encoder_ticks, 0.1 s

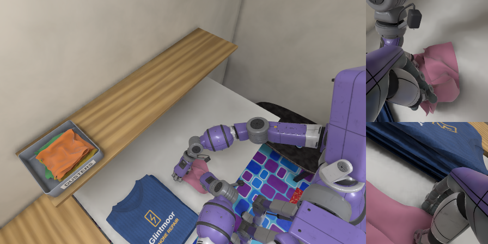R joints 90 -8 -95 39 105 -45 -49, 517 175 799, -3 -2 -100, 9 100 -2, 34, tips 15 22 124, 21 71 126, 4 71 125, -13 72 122. L joints 94 66 -97 139 40 -64 69, 369 154 898, -14 -2 -99, -95 28 12, 0, tips 12 -54 121, 21 -42 122, 0 -56 128, -13 -47 121. Torso joints 452. Base. Camera 304 435 1826, 36 -42 -83, -76 -65 0
3075,1954,967,2497,3241,1534,1493,34,15,22,124,21,71,126,4,71,125,-13,72,122,3122,2800,947,3626,2499,1321,2828,0,12,-54,121,21,-42,122,0,-56,128,-13,-47,121,452,0,0,2048

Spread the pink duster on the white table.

3070,1950,970,2486,3241,1534,1485,34,15,22,124,21,71,125,4,71,125,-13,72,122,3122,2801,947,3626,2499,1321,2828,0,21,-86,99,18,-23,111,6,-37,118,-13,-47,121,452,0,0,2048
